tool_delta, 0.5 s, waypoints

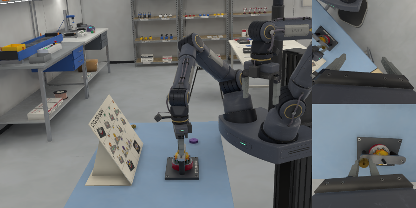R 69 659 1494, 1 100 0, -5 0 100, 28. L 333 393 1299, 0 100 0, 65 0 -76, 110. Base. Camera 775, -1 29 96, 100 5 0

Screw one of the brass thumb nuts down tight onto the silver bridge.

R500500511500501500490 L500500500500500500500
